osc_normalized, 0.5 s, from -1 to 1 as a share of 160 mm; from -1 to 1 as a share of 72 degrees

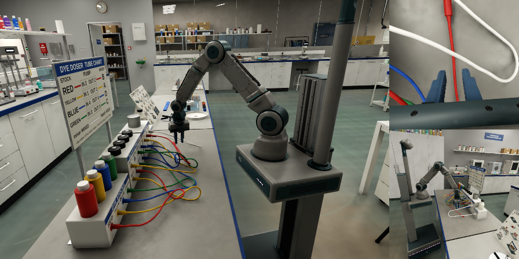R 414 -376 73, 2 -14 -99, -99 -13 0, 25. Base. Camera 581 835 599, -20 -91 -35, -97 22 -3

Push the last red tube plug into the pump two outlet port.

[0.008, -0.005, -0.272, 0.141, 0.017, -0.026, 0.54, 0.000, 0.000, 0.000]
